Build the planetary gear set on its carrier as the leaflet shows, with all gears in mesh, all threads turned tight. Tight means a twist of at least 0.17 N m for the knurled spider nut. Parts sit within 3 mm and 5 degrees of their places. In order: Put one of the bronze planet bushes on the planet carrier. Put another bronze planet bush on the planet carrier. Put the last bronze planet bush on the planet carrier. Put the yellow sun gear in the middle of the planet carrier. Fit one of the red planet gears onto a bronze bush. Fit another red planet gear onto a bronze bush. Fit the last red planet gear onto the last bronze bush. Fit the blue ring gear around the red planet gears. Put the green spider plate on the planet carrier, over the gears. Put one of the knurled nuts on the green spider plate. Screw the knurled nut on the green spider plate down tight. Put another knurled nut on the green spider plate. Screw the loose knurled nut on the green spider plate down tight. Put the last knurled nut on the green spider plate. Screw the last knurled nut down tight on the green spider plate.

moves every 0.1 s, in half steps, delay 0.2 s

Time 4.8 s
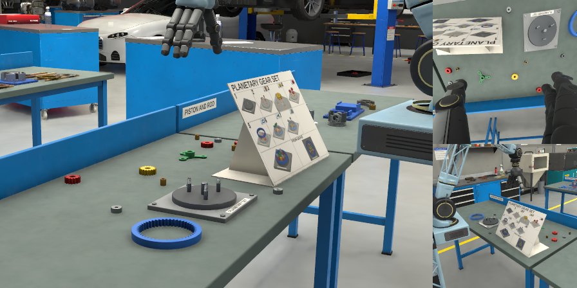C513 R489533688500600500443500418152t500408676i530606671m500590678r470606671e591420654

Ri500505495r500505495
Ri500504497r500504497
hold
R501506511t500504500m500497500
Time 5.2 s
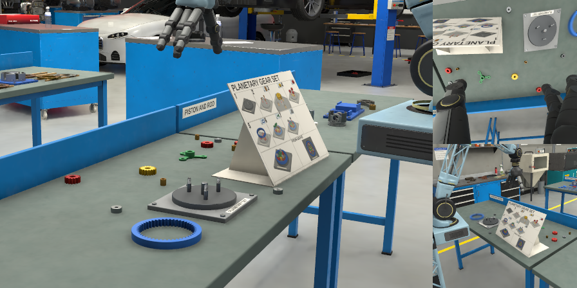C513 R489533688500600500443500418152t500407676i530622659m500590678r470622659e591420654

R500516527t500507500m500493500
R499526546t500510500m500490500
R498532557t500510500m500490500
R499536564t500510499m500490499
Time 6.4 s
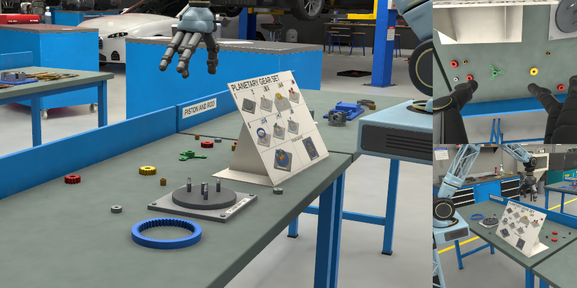C513 R489551719500600499443500418103t500431676i530625657m500558678r470625657e582430671

R497536564t500509500m500489500
R500538565t500509500m500489500
R499538564t500510500m500488500
R499536564t500509500m500488500
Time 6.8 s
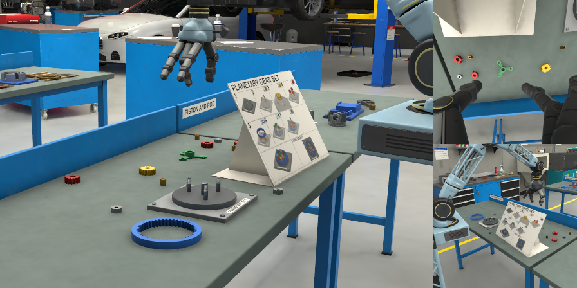C513 R488559733500600499443499418080t500441676i530625657m500544678r470625657e577436679

R498536566t500510500m500489500
R498538566t500511500m500495500
R499538564503498501500t500512500m500496500
R499536564t500512500
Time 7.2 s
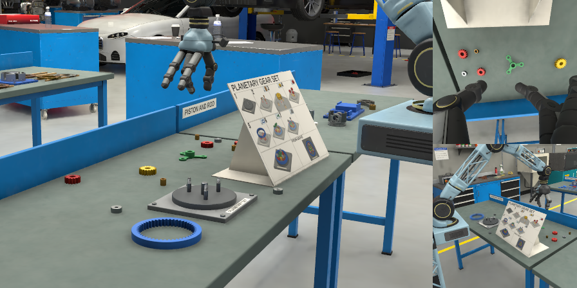C513 R488567747500600499443499418056t500452676i530625657m500531678r470625657e574444688

R499536564t500512500
R499538564t500503499i500499501m500494498r500499501
R500536565t500511497i500495505m500480494r500495505
R500536565t500502500i500501500m500501500r500501500
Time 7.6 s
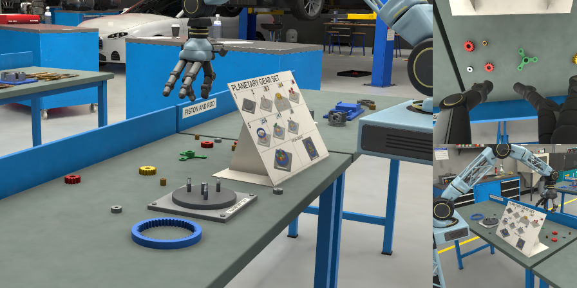C513 R488575761500600500444500417040t500465676i530625657m500528678r470625657e571453697

R499536564t500503501i500501499r500501499
R499538564t500501501m500511503
R500536565i500501499r500501499
R499538564t500501500i500503497r500503497
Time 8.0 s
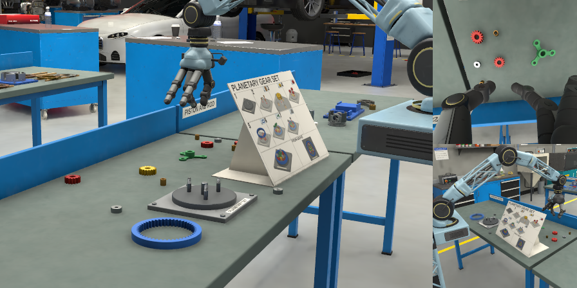C513 R488583775500600500444500417034t500469676i530623659m500525677r470623659e568464706

R499540564
R498542562
R500544561
R499544555i500504496r500504496
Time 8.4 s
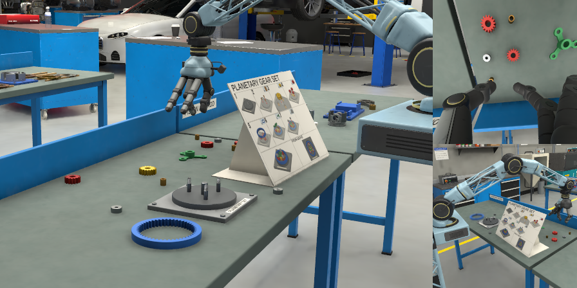C513 R488592789500600500444500417035t500470676i530622659m500528678r470622659e565477714

R500546547
R499540537
R499530525
R500516513
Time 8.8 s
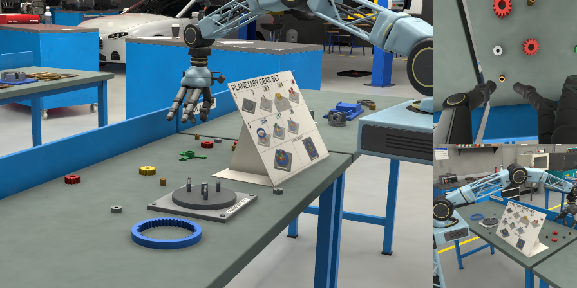C513 R488601800500600500444500417035t500470676i530622659m500528678r470622659e563492721

hold
R501500502
hold
R500500500i500503498r500503498
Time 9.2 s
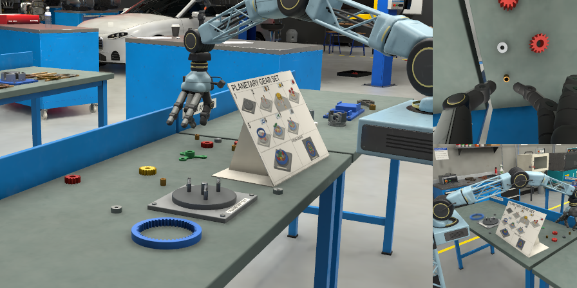C513 R488605803500600500444500417035t500470676i530622659m500528678r470622659e563498723

R497512499t500503500m500497500
R495534496500498500500t500504500m500496500
R495550496t500504500m500496500
R496550497t500504500m500496500
R499534498t500504500m500496500
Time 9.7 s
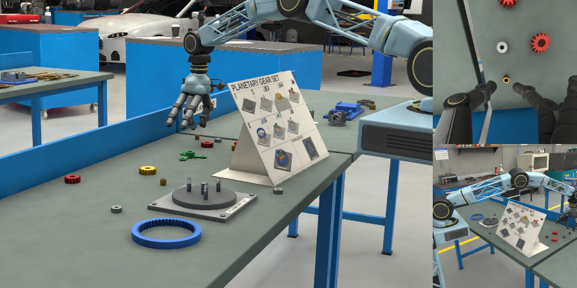C513 R487608803500600500444500417031t500472676i530624657m500526678r470624657e562500723

Rt500504500m500496500
Rt500504500m500496500
Rt500504500m500496500
R500500500t500504500m500496500
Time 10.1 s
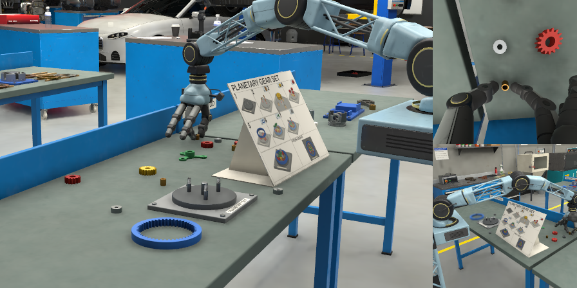C513 R487616802500600500445500417022t500476676i530625657m500521678r470625657e561504723

Rt500504500m500496500
Rt500504500m500496500
R500500500t500501500m500497499
Rt500504498i500496504m500492496r500496504
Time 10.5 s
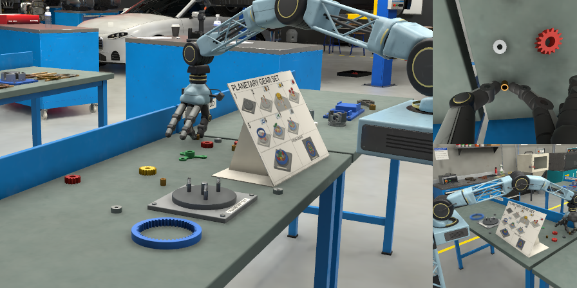C513 R487615802500600500445500417014t500480676i530625657m500517678r470625657e561504723

Rt500507497i500493506m500487494r500493506
Rt500509496i500493506m500487494r500493506
Ri500492506m500487495r500492506
Ri500492506r500492506
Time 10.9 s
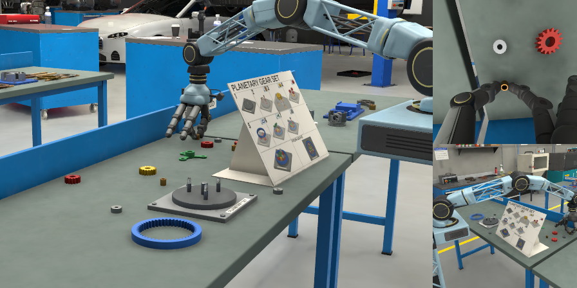C513 R487616802500600500445500417011t500481675i530622660m500515677r470622660e561504723

R499480498t500508497i500492506r500492506
R500448496i500492505r500492505
R499422480i500492505r500492505
R498412461i500492505r500492505
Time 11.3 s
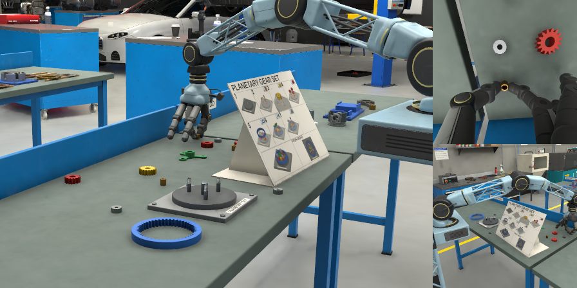C513 R487614802500600500445500417011t500482675i530612667m500515677r470612667e561503723

R495428433i500492504r500492504
R492454410
R489478395
R490492393i500495502r500495502
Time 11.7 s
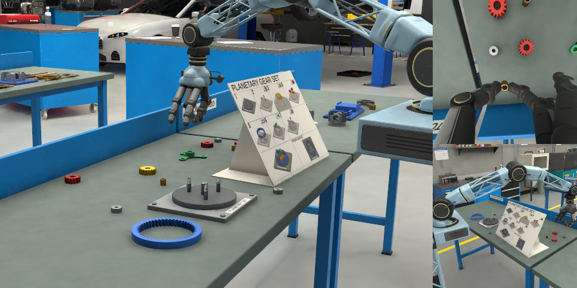C513 R486598794500600501445500417011t500482675i530602673m500515677r470602673e563486718

R492498392
R492500392
R491500390
R489500391498500501500e491454448
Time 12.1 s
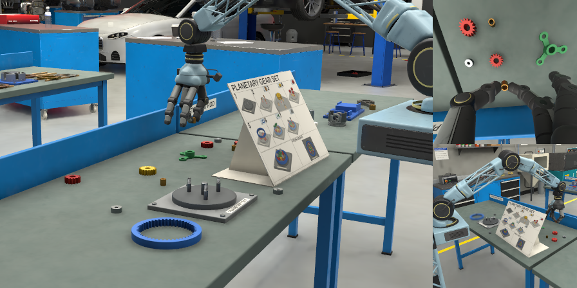C513 R484595771500600501444501417011t500482675i530596675m500515677r470596675e563470707

R489498391e491458448
R492498392497500499500e492462450
R492500392
R492500392
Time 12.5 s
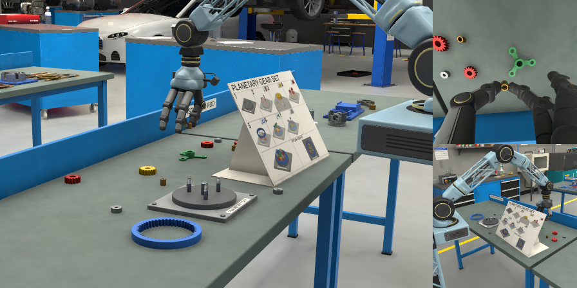C513 R481595747499600501444500417011t500482675i530595676m500515677r470595676e562459696

R492498392
R496498392
R501500392498500501500
R502500391
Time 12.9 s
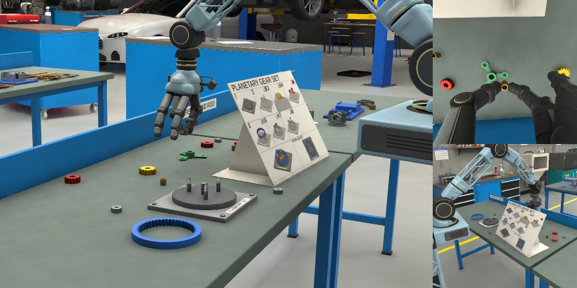C513 R480595724500600500444500417011t500482675i530595676m500515677r470595676e560452684

R507498391
R509498392
R512500393
R512500393
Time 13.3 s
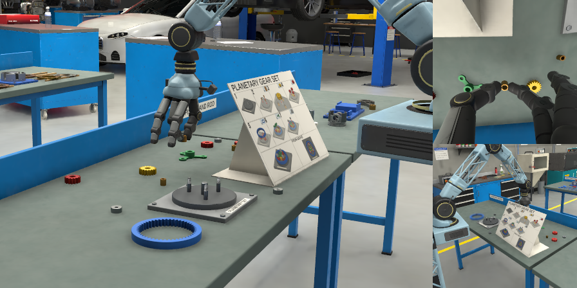C513 R480595700499600500444499417011t500482675i530595676m500515677r470595676e560445673

R511500391
R511500391
R512500393
R512498393
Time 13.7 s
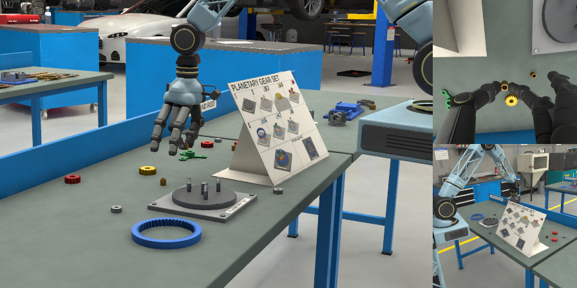C513 R482595677499600500444499417011t500482675i530595676m500515677r470595676e560440661

R512498393e501486441
R512500393e500488439
R512502393
R513504394
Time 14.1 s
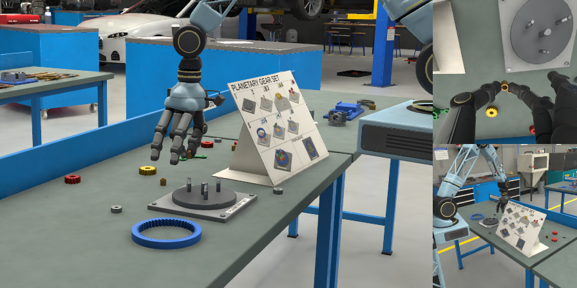C513 R485595653499600500444499417011t500482675i530595676m500515677r470595676e560437649

R510508410498500501500
R506512434
R504512464
R503506487
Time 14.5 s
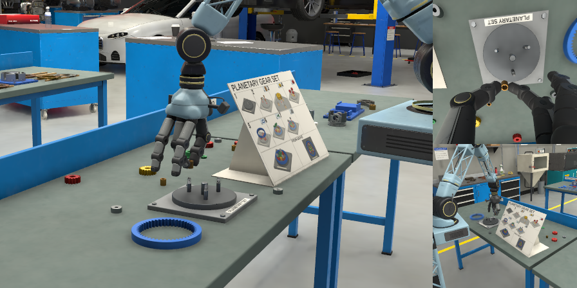C513 R487596631499600500444499417011t500482675i530595676m500515677r470595676e559436637

hold
hold
hold
R496500502
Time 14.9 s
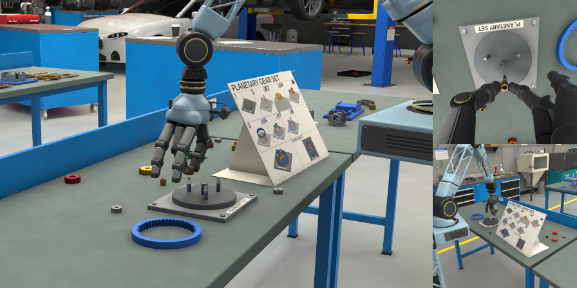C513 R487598626499600499444499417011t500482675i530595676m500515677r470595676e558436635

R494500501497500499500
R496506502
R498512501
R500514500
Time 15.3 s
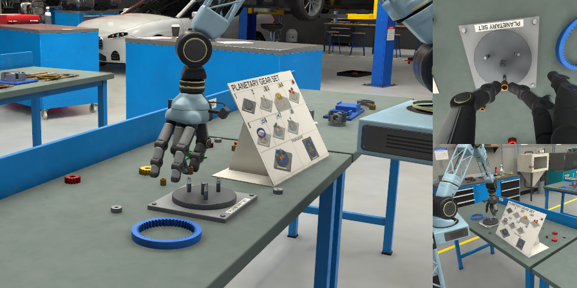C513 R487598626499600499444498417011t500482675i530595676m500515677r470595676e558437636

R500514500
R501518502
R500520500
R500522500
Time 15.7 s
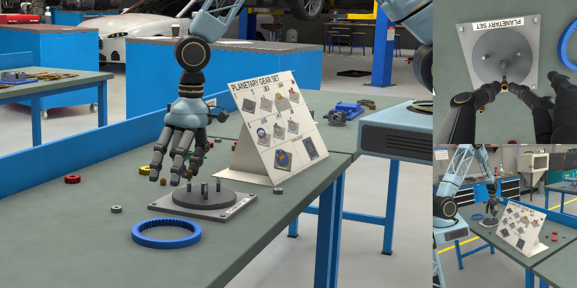C513 R487601627499600498444498417011t500482675i530595676m500515677r470595676e556438637

R500522500
R500522500
R501520502
R501516502
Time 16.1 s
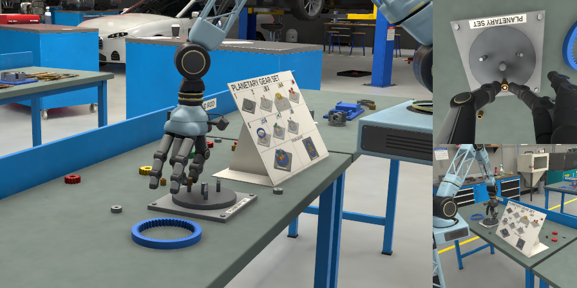C513 R487605627499600498444498417011t500482675i530595676m500515677r470595676e553441637

R501512502
hold
R500502500
hold
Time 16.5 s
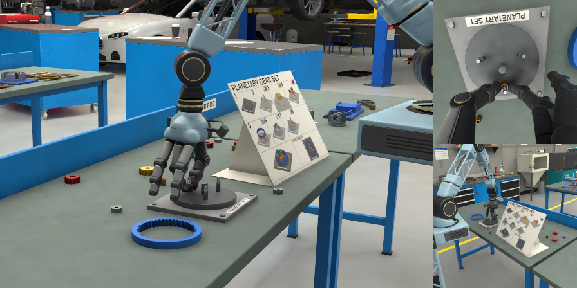C513 R487609627499600498444498417011t500482675i530595676m500515677r470595676e550443637

hold
Rt500506498m500491497
R501500502t500502499m500497499
Rt500499500m500501500
R500500500
Rt500499500
R498494501t500499500m500500499
R496470506t500497500m500503500
R493444517t500492500i500510495m500508500r500510495
